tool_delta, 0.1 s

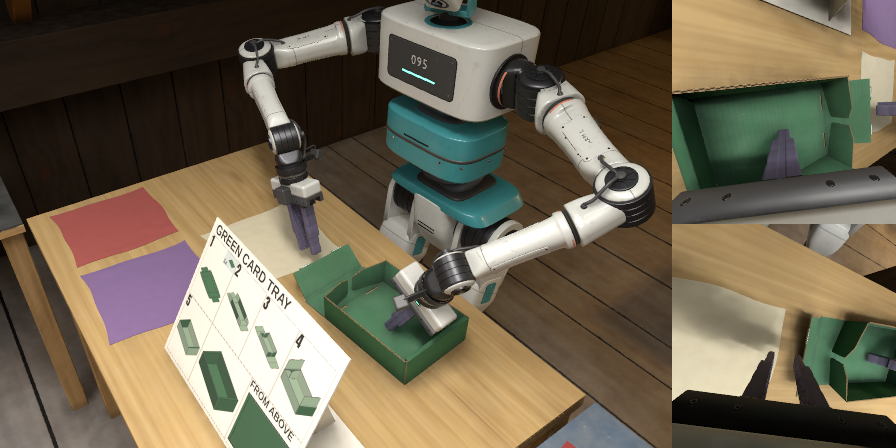R -63 864 1090, 19 96 -22, 63 -29 -72, 36. L 116 904 882, -33 86 38, -57 -50 65, 0. Base. Camera 920, 0 59 81, 100 0 0

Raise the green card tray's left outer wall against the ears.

R499495520498501500500 L499494511501500500501 B500500500
